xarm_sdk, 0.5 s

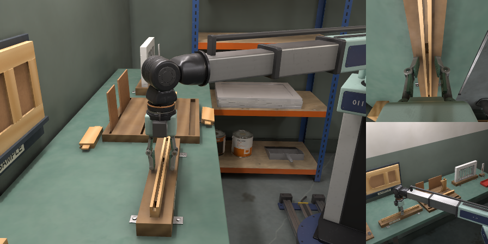R 765 -423 30, 0 -1 -100, -51 86 0, 36. Base. Camera 1361 23 441, -78 -50 -38, -54 84 0
arm.set_servo_cartesian([764.8, -423.4, 29.8, -179.9, -0.3, -149.1])
arm.set_gripper_position(323)
base.move(0.0, 0.0, 0.0)

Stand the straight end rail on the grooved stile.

arm.set_servo_cartesian([787.8, -496.0, 112.2, -180.1, 2.2, -148.6])
arm.set_gripper_position(376)
